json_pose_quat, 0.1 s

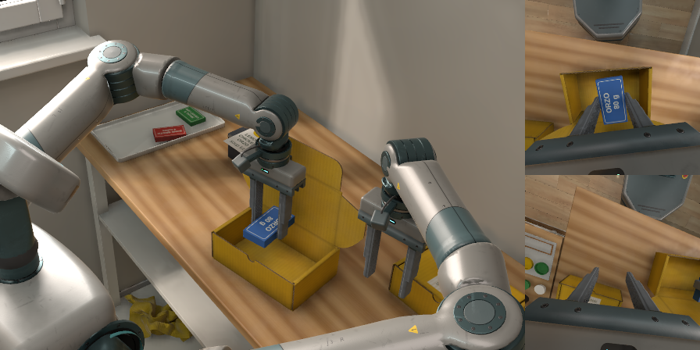R 588 -279 161, 1 0 -100, -1 100 0, 64. L 592 10 112, -1 0 -100, -10 100 0, 55. Base. Camera -234 -704 1034, 60 54 -59, 68 -73 3
{"right": {"position": [0.588, -0.279, 0.161], "rotation": [0.003, -0.007, 1.000, -0.002], "gripper": 0.064}, "left": {"position": [0.592, 0.010, 0.112], "rotation": [0.003, 0.048, -0.999, 0.000], "gripper": 0.055}, "base": [0.000, 0.000, 0.000]}

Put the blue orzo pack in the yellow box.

{"left": {"position": [0.597, -0.047, 0.096], "rotation": [0.001, 0.015, -1.000, 0.001], "gripper": 0.052}}
